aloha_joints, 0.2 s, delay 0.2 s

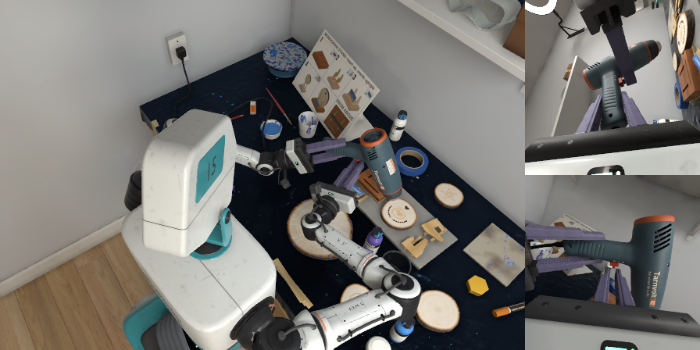R joints 80 20 -108 105 -20 -76 -92, 616 17 159, 97 24 -1, 23 -91 34, 12. L joints 61 45 -91 91 -106 -45 81, 614 75 193, 64 -65 41, 32 -25 -91, 42. Torso joints 250. Base. Camera -114 -390 1197, 38 44 -81, 76 -66 0
[1.062, 0.779, -1.580, 1.581, -1.850, -0.777, 1.411, 0.33, 1.394, 0.352, -1.877, 1.840, -0.343, -1.321, -1.609, 0.09, 0.250, 0.000, 0.000, 0.000]

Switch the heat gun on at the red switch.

[1.057, 0.772, -1.577, 1.575, -1.851, -0.794, 1.414, 0.26, 1.415, 0.388, -1.869, 1.867, -0.329, -1.302, -1.618, 0.09, 0.250, 0.000, 0.000, 0.000]
